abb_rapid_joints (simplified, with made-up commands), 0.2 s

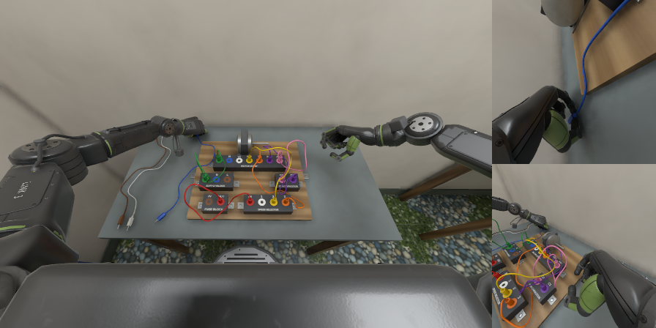R joints 79 79 -94 104 128 -42 -10, 428 -263 152, -25 54 -80, 91 40 -1, 12, tips 17 28 106, 17 66 108, 6 44 74, -10 41 66, -21 39 60. L joints 70 39 -98 65 91 -18 -54, 654 233 2, 48 21 -85, -41 91 -1, 2, tips 17 -34 107, 21 -57 109, 7 -46 62, -10 -43 56, -22 -42 50. Torso joints 431. Base. Head 0 56. Camera 93 -1 587, 56 0 -83, 0 -100 0
T_ROB_R: MoveAbsJ [78.8,78.9,-93.5,103.9,127.6,-41.6,-9.6], v10, fine, tool0;
T_ROB_R: g_MoveTo 11.5;
T_ROB_R: Set_thumb [17.5,28.1,106.5];
T_ROB_R: Set_index [17.4,65.7,107.8];
T_ROB_R: Set_middle [6.4,43.6,74.2];
T_ROB_R: Set_ring [-9.9,40.7,65.8];
T_ROB_R: Set_little [-21.0,39.0,59.5];
T_ROB_L: MoveAbsJ [70.2,38.8,-97.5,64.7,90.6,-17.7,-53.5], v10, fine, tool0;
T_ROB_L: g_MoveTo 2.5;
T_ROB_L: Set_thumb [17.4,-33.8,106.7];
T_ROB_L: Set_index [20.6,-56.8,108.6];
T_ROB_L: Set_middle [6.7,-45.7,62.1];
T_ROB_L: Set_ring [-9.8,-42.9,55.6];
T_ROB_L: Set_little [-21.9,-41.7,50.5];
Set_torso [430.7];
Set_base [0.0,0.0,0.0];
Set_head [0.1,56.1];

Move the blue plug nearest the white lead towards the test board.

T_ROB_R: g_MoveTo 11.9;
T_ROB_R: Set_thumb [16.8,27.5,106.8];
T_ROB_R: Set_index [16.9,66.1,108.3];
T_ROB_R: Set_middle [6.3,43.6,74.3];
T_ROB_R: Set_ring [-9.9,40.7,65.9];
T_ROB_R: Set_little [-21.4,38.9,59.2];
T_ROB_L: MoveAbsJ [70.1,38.7,-97.5,64.6,90.6,-17.6,-53.6], v10, fine, tool0;
T_ROB_L: g_MoveTo 8.3;
T_ROB_L: Set_thumb [18.4,-28.8,106.7];
T_ROB_L: Set_index [19.6,-61.8,108.6];
T_ROB_L: Set_middle [6.7,-45.7,62.2];
T_ROB_L: Set_ring [-9.9,-42.8,55.5];
T_ROB_L: Set_little [-21.5,-41.7,50.5];
Set_base [0.1,0.0,0.0];
Set_head [0.1,55.9];
